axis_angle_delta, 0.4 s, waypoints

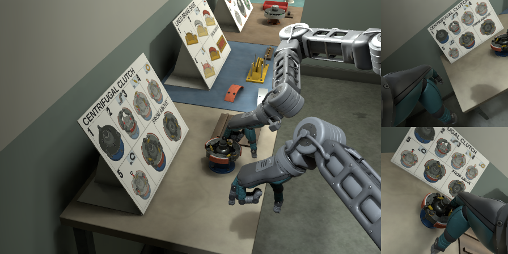R 447 -225 57, 7 -5 -100, 88 -46 9, 61, tips 15 -8 124, 15 94 127, 6 43 74, -10 41 66. L 470 119 160, 0 1 -100, -95 30 0, 56, tips 15 2 124, 15 -95 126, 6 -44 74, -10 -40 66. Base. Camera 656 793 802, -6 -84 -55, -100 7 1

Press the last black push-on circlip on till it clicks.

right position: -0.3 -0.3 -0.3; rotation: -0.49 -0.46 -0.74 2.0; gripper: 6.1; thumb: 0.0 0.0 0.1; index: -0.3 0.2 -0.1; middle: 0.0 0.0 0.0; ring: 0.0 -0.1 0.0
left position: -0.1 -0.1 -0.1; rotation: 0.90 0.40 0.15 0.1; gripper: 5.5; thumb: 0.0 0.0 0.0; middle: 0.0 0.0 0.0; ring: 0.0 0.0 0.0
base: 0.0 0.0 0.0
